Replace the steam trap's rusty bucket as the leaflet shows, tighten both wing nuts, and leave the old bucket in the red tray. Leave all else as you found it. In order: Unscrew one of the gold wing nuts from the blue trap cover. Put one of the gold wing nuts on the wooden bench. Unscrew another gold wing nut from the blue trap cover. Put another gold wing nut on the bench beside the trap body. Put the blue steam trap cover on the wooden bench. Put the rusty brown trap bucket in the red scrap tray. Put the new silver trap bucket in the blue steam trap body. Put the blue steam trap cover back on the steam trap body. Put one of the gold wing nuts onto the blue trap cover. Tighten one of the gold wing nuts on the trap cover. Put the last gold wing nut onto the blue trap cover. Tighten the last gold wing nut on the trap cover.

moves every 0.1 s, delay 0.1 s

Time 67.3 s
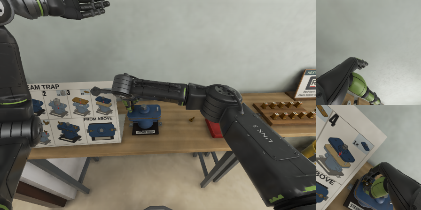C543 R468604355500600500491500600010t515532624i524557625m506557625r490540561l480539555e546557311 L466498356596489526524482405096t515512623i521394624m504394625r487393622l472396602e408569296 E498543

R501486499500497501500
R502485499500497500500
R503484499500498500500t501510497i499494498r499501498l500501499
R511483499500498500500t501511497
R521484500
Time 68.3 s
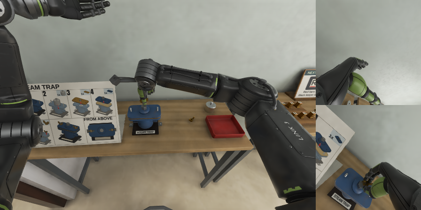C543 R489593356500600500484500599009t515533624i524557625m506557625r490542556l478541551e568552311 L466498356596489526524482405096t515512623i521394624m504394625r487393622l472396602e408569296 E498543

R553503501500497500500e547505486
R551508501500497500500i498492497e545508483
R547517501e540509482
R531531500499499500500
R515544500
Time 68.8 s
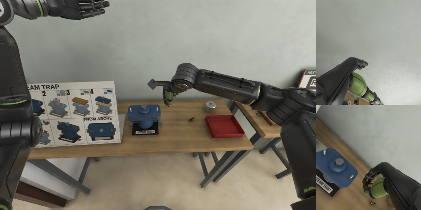C543 R516597357500600501479499598009t515533624i524557626m506557626r490543556l478542551e593556303 L466498356596489526524482405096t515512623i521394624m504394625r487393622l472396602e407569296 E498543

R505551500
R502552500
R500548499
R500540498e497518497
R501528498
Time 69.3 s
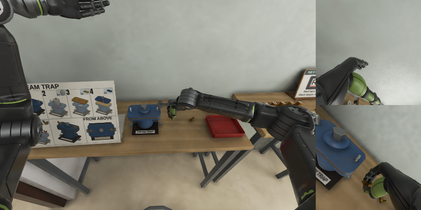C543 R519623357500600499478500598009t515533624i524557626m506557626r490543556l478542551e596569300 L466497356596489526524482405096t515512623i521394624m504394625r487393622l472396602e407569296 E498543

R500516499
R500510499
R500507499
R500504499
hold
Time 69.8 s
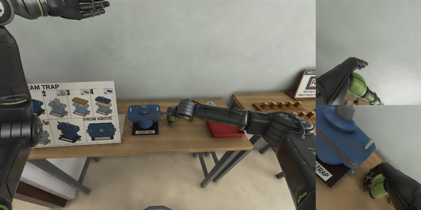C543 R520634357499600500478500598009t515533624i524557626m506557626r490543556l478542551e595574299 L466498356596489526524482405096t515512623i521394624m504394625r487393622l472396602e407569296 E498543

hold
Rt501506499i499496499m500497499
Rt500499500i500499500m500499500
Rt500498500i500502500m500502500
Rt500497500i500505500m500505500
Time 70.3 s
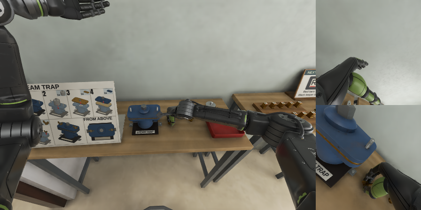C543 R519634357499600500478500598010t515532625i524557626m506557626r490543556l478542551e595574299 L466498356596489526524482405096t515512623i521394624m504394625r487393622l472396602e407569296 E498543

Rt500491499i501513499m500513499r500499502l500499501
Rt500486499i501517499m500519499r500497503l501497503
Rt500492500i500519499m500514500r500498506l500499504
Ri499509500m500505500r500499504l501499503
Ri499500500r500500503l500501504
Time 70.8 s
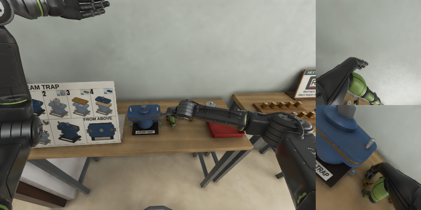C543 R519634357499600500478500598040t515519624i524574625m506575625r490540559l478540553e595574299 L466498356596489526524482405096t515512623i521394624m504394625r487393622l472396602e407569296 E498543

Rm500498500r500500502l501499504
Rr500500502l501499504
Rr500500502
R500492499i500499501r500500502
R500480499r500500502
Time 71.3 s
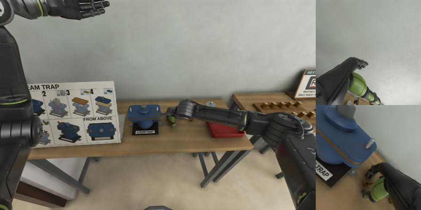C543 R519634357499600500478500598039t515520624i523574625m506573625r490540563l479539559e595574299 L466498356596489526524482405096t515512623i521394624m504394625r487393622l472396602e407569296 E498543

R500465499502497499500r500500502
R500454499504491497500e506474503
R500448498506484495500
R500447497508477493500
R498449496510473492500
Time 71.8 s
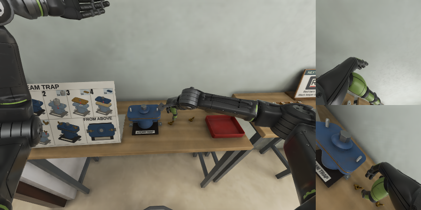C543 R520615357503600506466496594038t515520624i523573626m506573625r490540566l479539559e598564299 L466498356596489526524482405096t515512623i521394624m504394625r487393622l472396602e407569296 E498543

R496449497511471492500
R489457497511470492500
R478470496512469491500e495482503 Le500500500
R466485495512469491500e486489509
R457497495512469491500e476497514
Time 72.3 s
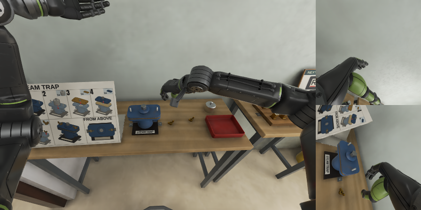C543 R514592357510595530421489561038t515520624i523573626m506573625r490540566l479539559e600552299 L466498356596489526524482405096t515512623i521394624m504394625r487393622l472396602e407569296 E498543

R451504494512469491500e471500516
R450506494512469492500e469499515
R456505494511473493500e470499513
R467504496509479494500e477499509
R480501497506487497500
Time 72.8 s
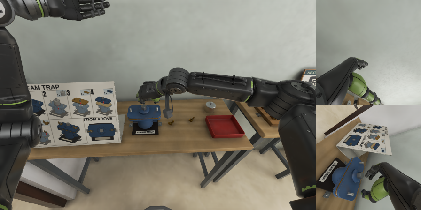C543 R489593355501585553400497508038t515520624i523573626m506573625r490540566l479539559e586550306 L466498356596489526524482405096t515512623i521394624m504394625r487393622l472396602e407569296 E498543

R492500498502494499500
hold
hold
hold
Rt500499500i500502500m500499500
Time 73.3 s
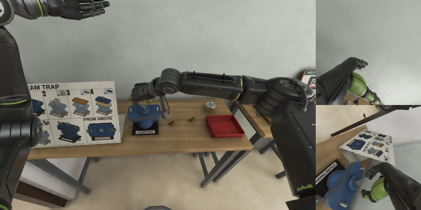C543 R484594355497582557400500495038t515520624i523573626m506573625r490540566l479539559e582550308 L466498356596489526524482405096t515512623i521394624m504394625r487393622l472396602e407569296 E498543

Rt500493501i499510501m499491496
Rt500481501i496521501m499478480
Rt500473499i493525499m499472461
Rt500475498i494522497m500481456
Rm500494473
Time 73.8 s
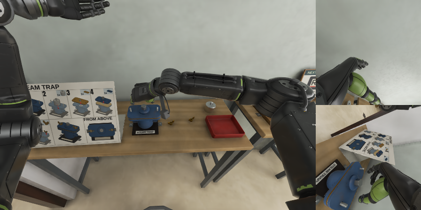C543 R484594355497582557400500495058t515499625i519597626m505547596r490540566l479539559e582550308 L466498356596489526524482405096t515512623i521394624m504394625r487393622l472396602e407569296 E498543

Ri498506498m501499488
Rm501500496
Rm501499497
R501502499t500516501i499489501
R501508498i499488501
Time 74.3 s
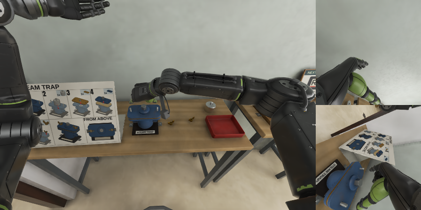C543 R484594355497582557400500495071t515489623i516605624m506544575r490540566l479539559e582550308 L466498356596489526524482405096t515512623i521394624m504394625r487393622l472396602e407569296 E498543

R502512498500499500500t501514501i500488501
R501511499t500512500i500488500
R501509500t500513500i500487500
R501509499t500513500i500488500
R501507498t500511500i500488500
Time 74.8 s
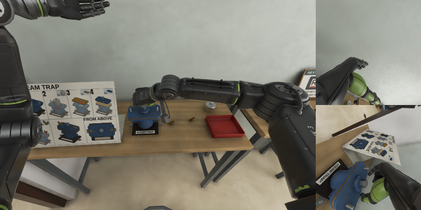C543 R484600355497582557400500494035t515513625i515583625m506543574r490540566l479539559e582553308 L466498356596489526524482405096t515512623i521394624m504394625r487393622l472396602e407569296 E498543

Rt500505500i500492500
Rt501505499i501493499m500500499r500500499
Rt500501500i500496500m499500500r500500501
Rt500503500i500497500r500500501
Rt500508499i500491499m500500499r500500499l500500499 Lm500501500
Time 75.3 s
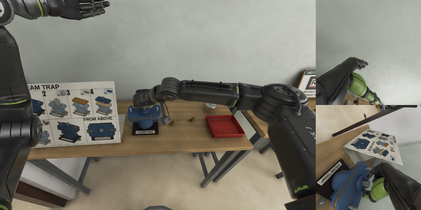C543 R484601355497582557400500495021t515521624i515572625m506543574r490540566l479539559e582555308 L466498356596489526524482405096t515512623i521394624m504394625r487393622l472396602e407569296 E498543

Rt501520495i502480495m501500497r500500497l500500498 Li498500500m500515500r500508501l500501501
Rt502527492i503473491l501500497 Li496500500m500547485r500538496l502520507
Rt502523492i503478492m500500497r500500497 Li495500500m501555465r502563471l505552499
Rt502523492i504478492m500500497r500500497l501501497 Lm502543453r502555450l507563471
Rm500500497r500500497 Li498500500m502519463r502528451l505543452
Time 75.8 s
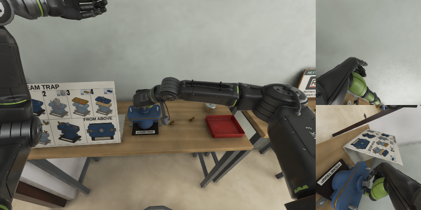C543 R484601355497582557400500494008t515530623i515563624m507543570r490540563l479539556e582555308 L466498356596489526524482405077t515512623i517395624m505446602r488446607l475433608e407569296 E498543

Rm500500497r500500497l500500498 Lr501505472l502514460
Ri504478491m500500497r500500497l500500498 Ll501500484
Rm500500497l500500498 Lr500499497l501500498
R500497499t500493501i499508501m500498505r499502505l500500506 L500501498502501502500t500492501i499508501r500500498l500500497
R500491499t499491501i498510501m500500506r500500507 L499507496508505509500t500488501i500511501
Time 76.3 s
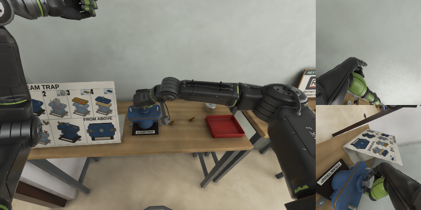C543 R484601355497582557400500495008t516530623i517563624m507543566r490540559l479540553e582554308 L466498356596489526524482405072t515512623i516395624m506457574r490460568l479462563e407569296 E498543

R500485499t498490501i497510501m500500506r499501505 L497515494514509518500t500486501i500513501
R501483498t499495501i498505501m499502504r500500502l500500502 L495522492520513526500t500488500i500513500
R501483498t500500501i500499500r500500501 L494526491524515530500t500487500i500514500l501500500
R501483499t500502500 L495527490525516531500t500487500i500513500
R501482500m500500501 L496528489526517533500t500487500i500513500
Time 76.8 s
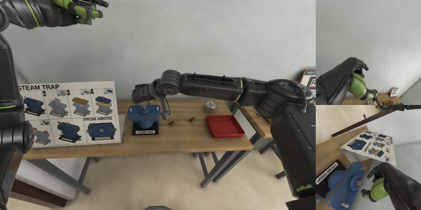C543 R484594354497582557400500495021t515521625i515572626m506543574r490540566l479539560e583551308 L463510352597524508503521402040t515492624i515417625m506457574r490460566l479461560e403572292 E498543

R501480499 L497528488525517533500t500489500i500511500
R507479496e506486497 L498528488526516533500t500491500i500505500
R524484489 L498528487526516532500t500499500i500503500
R542491484 L499527487525517532500t500498500
R551497480 L500528486525517532500t500496499i500507499
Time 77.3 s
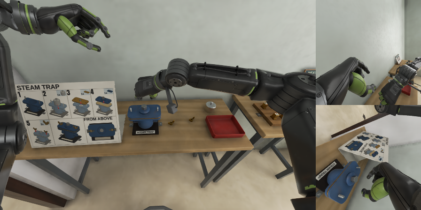C543 R491585352497582557400500495019t515523624i515571625m506543574r490540566l479539560e587545306 L460528346568573505452550427022t515479624i515428625m506457574r490460566l479461560e400570291 E498543

R553501479 L500529486526517532500t500499500i500501500
R552502478500500500500 L498531486526516533500t500493499i500507499m500500499l500500499
R551502479e543501464 L497531486525516532500t500501500i500498500m500499500l500499500
R552502479 L497532485525517532500l500499500
R550506480 L500533487524516531500l500500501
